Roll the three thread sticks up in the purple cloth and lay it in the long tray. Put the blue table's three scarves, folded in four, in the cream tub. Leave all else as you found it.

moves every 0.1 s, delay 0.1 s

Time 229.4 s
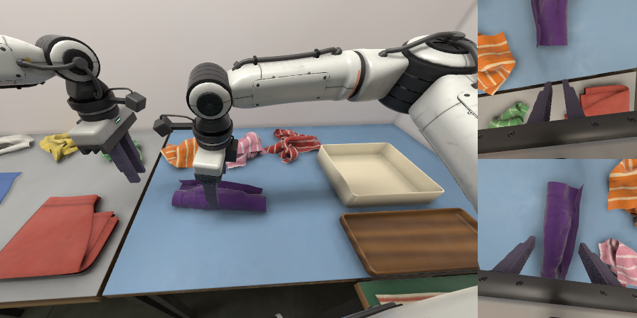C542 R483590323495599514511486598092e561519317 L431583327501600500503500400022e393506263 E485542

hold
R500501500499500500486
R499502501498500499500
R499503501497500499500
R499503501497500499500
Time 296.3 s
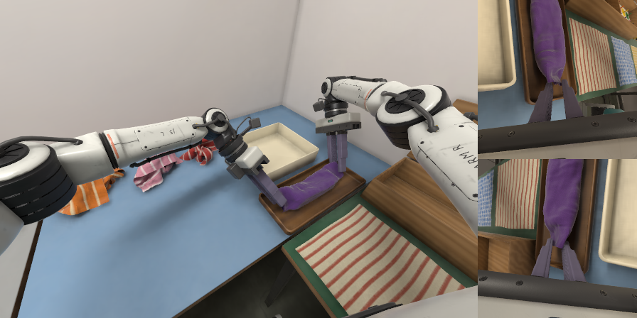C542 R577601350508578438464560571020e571536318 L524599319564571470540436434019e428541286 E485542

R501499500502499501516 L499499500500501500515
R502498501503498502500 L498498500501502500500
R503497502504498503500 L497497499502502500500
R503497503505498504500e520489494 L495497499502502500500
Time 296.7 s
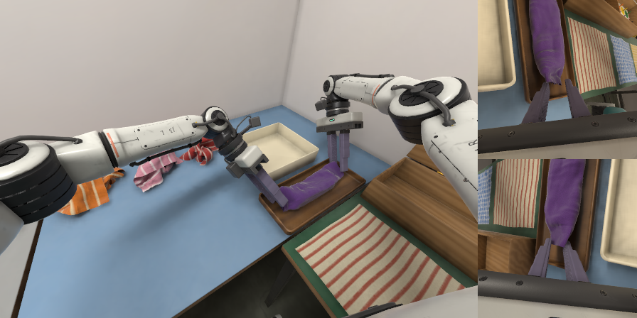C542 R578600351507581441461556573036e575531317 L523598319563571470539437432034e428540286 E485542

R504496503506497506500 L494496499503503500500
R505495503507497507500e526490491 L494495498503504500500
R505495504507497506500e526494488 L494494499503504500500
R505495504507497506500e524495488 L494494499504504500500
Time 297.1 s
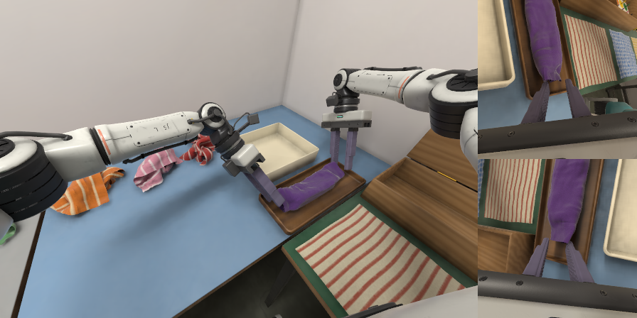C542 R580599352502586449453546575036e584527314 L521596318562573470535440428034e426539286 E485542

R504494504507497506500 L493494498504503501500
R504492503507498506500 L492493498505501503500
R504491502507500505500 L491492498506499505500
R503490502507501504500 L491491498506498506500
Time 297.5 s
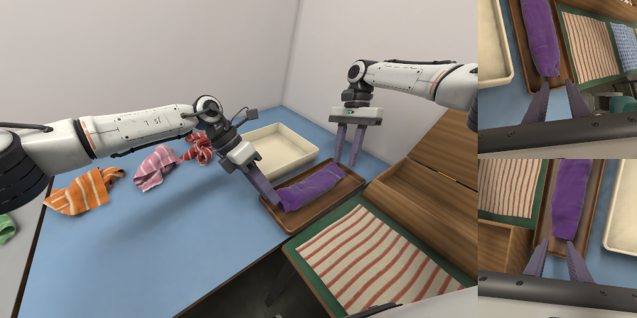C542 R582596354496591458447533578036e594524309 L518593318559577474535447423034e423535285 E485542

R502489502507501504500 L490491498507498506500
R503489502507501504500 L490490497507498507500
R504489501507501504500 L490490498507498507500
R503489502507501504500 L490491498507498507500
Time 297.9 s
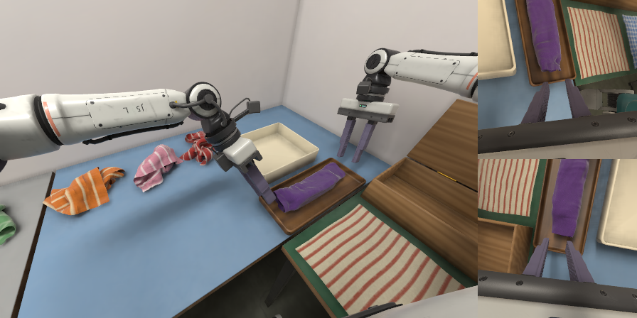C542 R583590355489595470446520582036e604521301 L513589316550585486543461419034e418523283 E485542

R502490502506501504500 L491491498506498506500
R502491502505501504500 L492492498505498505500
R502494501504501503500 L494494499504499504500
R501496501503500501500 L496496499503499503500
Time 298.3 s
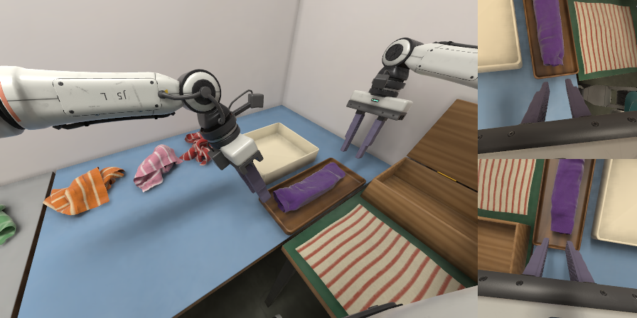C542 R584586355483596479447510584036e609521296 L509585316543590495548472417034e416515280 E485542

R500498500501500501500
hold
R500500500500500500500
L500500500
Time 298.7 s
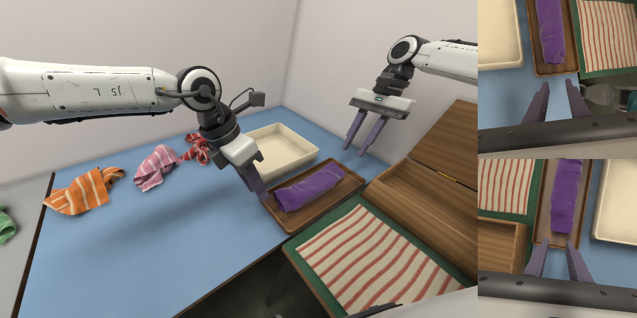C542 R584586355482596480447508584036e610521295 L509585315542591496549473417034e416514280 E485542

B500500501
B500500510
B500500526
L499500500 B500500542
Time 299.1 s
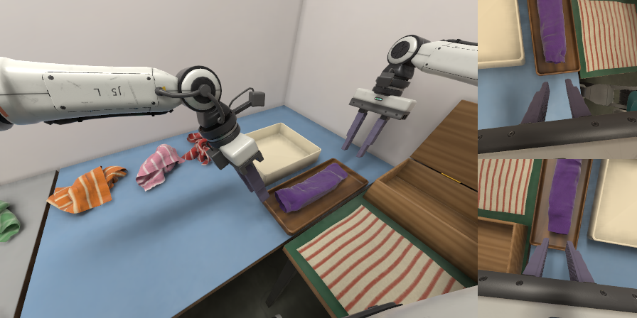C542 R584586355482596480447508584036e610521295 L509585315542591496549473417034e416514280 E485542

R498500501 B500500554
L499500500 B500500560
L499500500 B500500560
B500500553
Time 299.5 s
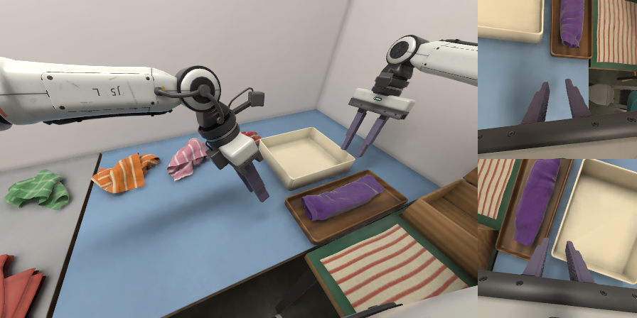C542 R584586356483596480447508584036e610521296 L508585315542591496549473417034e416514280 E485542

B500500541
L501500500 B500500524
hold
R502500499 L502500500
